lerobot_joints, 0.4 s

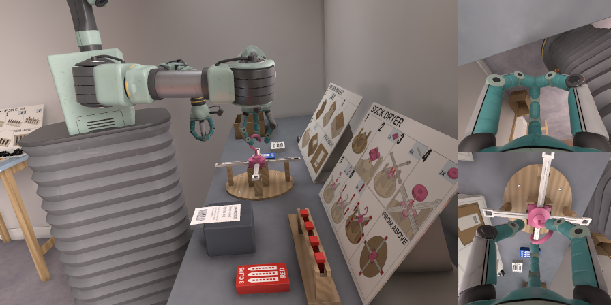R joints 83 33 -80 109 -134 120 82, 466 -129 164, 0 0 -100, -67 74 0, 40, tips 0 -28 146, 24 14 147, -24 14 147. L joints 87 46 -99 136 -131 100 -39, 347 180 108, 0 0 -100, -16 -99 0, 0, tips 0 8 133, 7 -4 133, -7 -3 133. Torso joints 378. Base. Camera 138 -1005 431, 24 92 -31, 95 -29 -12
{"right_j1.pos": 83.2, "right_j2.pos": 32.8, "right_j3.pos": -80.5, "right_j4.pos": 108.6, "right_j5.pos": -134.4, "right_j6.pos": 119.8, "right_j7.pos": 82.0, "right_grip.pos": 28, "right_thumb_x.pos": 0.0, "right_thumb_y.pos": -27.6, "right_thumb_z.pos": 146.3, "right_index_x.pos": 24.2, "right_index_y.pos": 14.1, "right_index_z.pos": 146.8, "right_middle_x.pos": -24.2, "right_middle_y.pos": 13.6, "right_middle_z.pos": 146.7, "left_j1.pos": 87.0, "left_j2.pos": 45.6, "left_j3.pos": -99.5, "left_j4.pos": 135.8, "left_j5.pos": -131.0, "left_j6.pos": 100.2, "left_j7.pos": -39.0, "left_grip.pos": 0, "left_thumb_x.pos": 0.0, "left_thumb_y.pos": 7.9, "left_thumb_z.pos": 132.7, "left_index_x.pos": 6.6, "left_index_y.pos": -3.5, "left_index_z.pos": 133.4, "left_middle_x.pos": -6.8, "left_middle_y.pos": -3.3, "left_middle_z.pos": 133.4, "t1.pos": 378.2, "forward.pos": 0.0, "left.pos": 0.0, "turn_left.pos": 0.0}

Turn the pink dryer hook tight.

{"right_j1.pos": 75.7, "right_j2.pos": 32.4, "right_j3.pos": -70.6, "right_j4.pos": 111.9, "right_j5.pos": -146.2, "right_j6.pos": 132.5, "right_j7.pos": 133.5, "right_grip.pos": 28, "right_thumb_x.pos": 0.0, "right_thumb_y.pos": -27.8, "right_thumb_z.pos": 146.3, "right_index_x.pos": 23.7, "right_index_y.pos": 15.4, "right_index_z.pos": 146.9, "right_middle_x.pos": -23.4, "right_middle_y.pos": 12.6, "right_middle_z.pos": 146.4, "left_j1.pos": 86.9, "left_j2.pos": 45.6, "left_j3.pos": -99.5, "left_j4.pos": 135.8, "left_j5.pos": -131.1, "left_j6.pos": 100.1, "left_j7.pos": -39.0, "left_grip.pos": 0, "left_thumb_x.pos": 0.0, "left_thumb_y.pos": 5.0, "left_thumb_z.pos": 131.0, "left_index_x.pos": 2.0, "left_index_y.pos": -0.8, "left_index_z.pos": 130.3, "left_middle_x.pos": -1.9, "left_middle_y.pos": -1.7, "left_middle_z.pos": 130.8, "t1.pos": 379.1, "forward.pos": 0.0, "left.pos": 0.1, "turn_left.pos": 0.0}
